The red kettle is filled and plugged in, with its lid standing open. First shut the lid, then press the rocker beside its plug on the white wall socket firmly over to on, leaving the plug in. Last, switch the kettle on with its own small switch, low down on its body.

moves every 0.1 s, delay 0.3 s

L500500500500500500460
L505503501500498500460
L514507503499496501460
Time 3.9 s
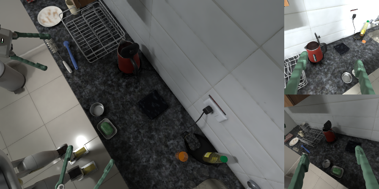C573 R460654243518553583594517469124e480644125 L404664343584554505499511401124e278649368

L525513505498494502460
L535518507497491503460
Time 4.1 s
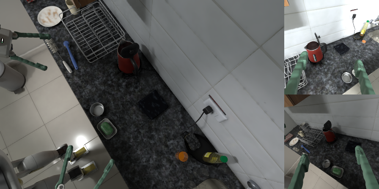C573 R460654243518553583594517469124e480644125 L404664344584554506500511401122e278649368

L541522508497489504460e559494509
L544523508497488504460e558487505
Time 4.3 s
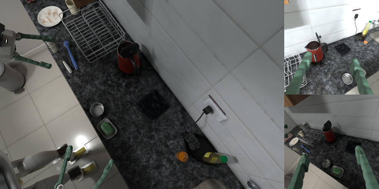C573 R460654243518553583594517469124e480644125 L407665344583555508503510401098e282649370

L544523508497487503460e554480500
L544523508497486503460e555476495
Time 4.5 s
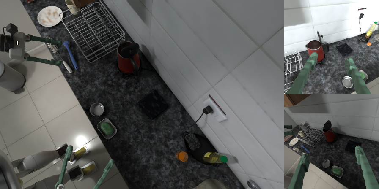C573 R460654243518553583594517469124e480644125 L415670346581557512510508401070e292648372

L545523509498487503467e557480491
L545524509498487504500e557481488
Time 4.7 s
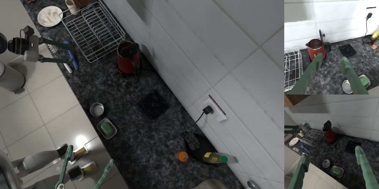C573 R460654243518553583594517469124e480644125 L425675348578560518518505402041e304646373

L545525509497487504500e556488486
L546522509497487503500e556495483
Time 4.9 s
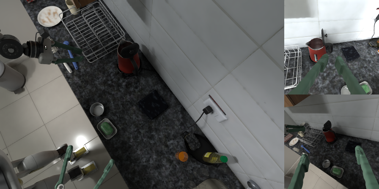C573 R460654243518553583594517469124e480644125 L435680350574562524527504404012e316641373

L545524509497487503500e556501480
L544523509497487503500
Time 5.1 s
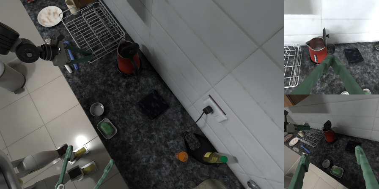C573 R460654243518553583594517469124e480644125 L444685352570565529536503407000e328638370

L544524509497487503500
L545524508497487503500
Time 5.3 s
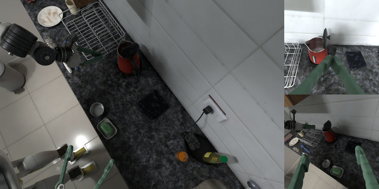C573 R460654243518553583594517469124e480644125 L454691354565568534545502411000e340636367

L544524508497487503500e550501465
L541523507497488503500e547493460
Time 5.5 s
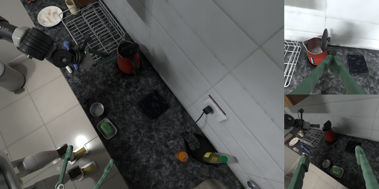C573 R460654243518553583594517469124e480644125 L464695356560571538553501415000e352637362

L537518507497489502500e544492457
L532515506498491502500e538499459
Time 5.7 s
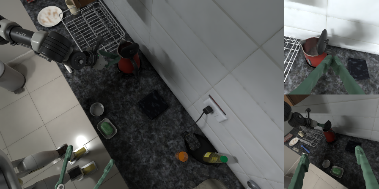C573 R460654243518553583594517469124e480644125 L473701357554573541561500421000e363639356

L529512506498492501500e534507461
L525513505498493501500
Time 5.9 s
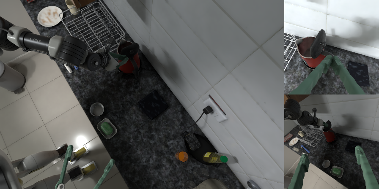C573 R460654243518553583594517469124e480644125 L482706359548576544567500426000e373637347

L521511505499494501500
L515507503500496501500
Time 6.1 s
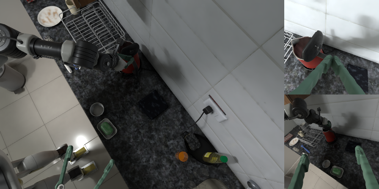C573 R460654243518553583594517469124e480644125 L488709360544577546572500431000e382637338

L507502501500498500500
hold
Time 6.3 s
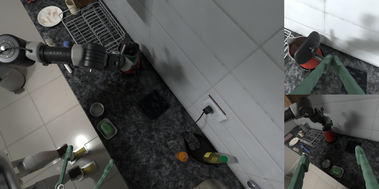C573 R460654243518553583594517469124e480644125 L494712361541579547575500434000e389640330

hold
hold
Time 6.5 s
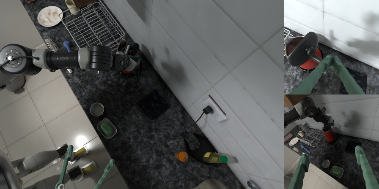C573 R460654243518553583594517469124e480644125 L496713362539579547577500436000e394643323

hold
L496501509
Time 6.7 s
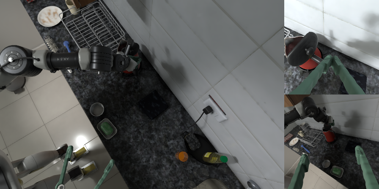C573 R460654243518553583594517469124e480644125 L496713362539579547577500437000e394643322

L490502520
L485503530
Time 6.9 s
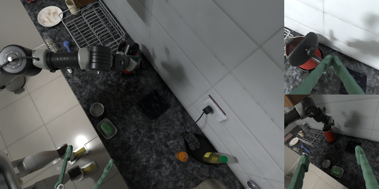C573 R460654243518553583594517469124e480644125 L496713362539579548577500437000e394643322

L482503534
L482503536
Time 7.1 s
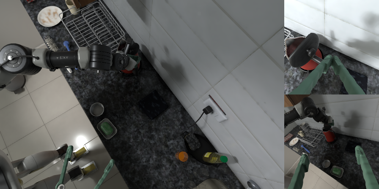C573 R460654243518553583594517469124e480644125 L495713364539579548577500437000e393643323

L482503535
L483505533
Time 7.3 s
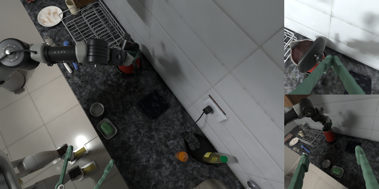C573 R460654243518553583594517469124e480644125 L492714371539579548577500437000e390643328

L483508532
L485512529
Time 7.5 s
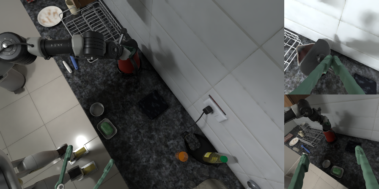C573 R460654243518553583594517469124e480644125 L488714379539579548577500437000e387643334

L487514526
L491515518
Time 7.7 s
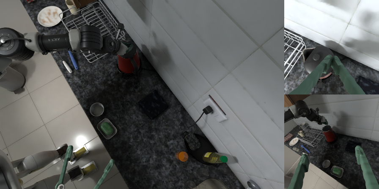C573 R460654243518553583594517469124e480644125 L484715386539579548577500436000e383643339

L495516510
L498516504
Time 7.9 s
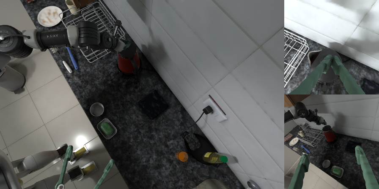C573 R460654243518553583594517469124e480644125 L481718392539579547577500436000e380645343

L499517502
L500518500
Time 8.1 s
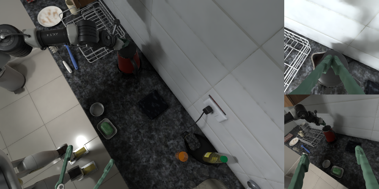C573 R460654243518553583594517469124e480644125 L479722395539579547577500436000e378646345

L500522500
L500521499
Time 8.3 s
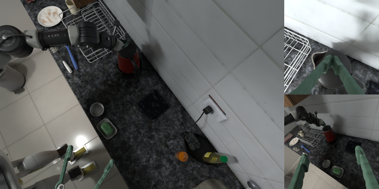C573 R460654243518553583594517469124e480644125 L479725396539579548577500437000e378648346

hold
hold
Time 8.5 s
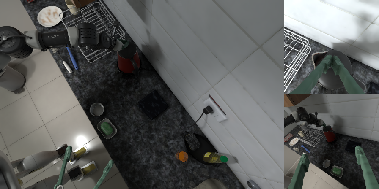C573 R459653243518552583594517469124e480644125 L478725396540578548577500437000e377650346

hold
R512504506500502499460e499499496 L500511499
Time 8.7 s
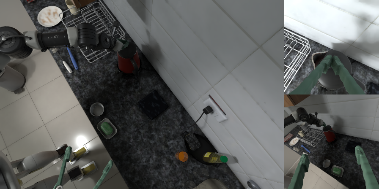C573 R459654242518552583594517469124e480644125 L478725396540577549577499437000e377650346

R523509509500503499460e497499493 L499500499
R534514511500505498460e496499491 L495485494499501502500
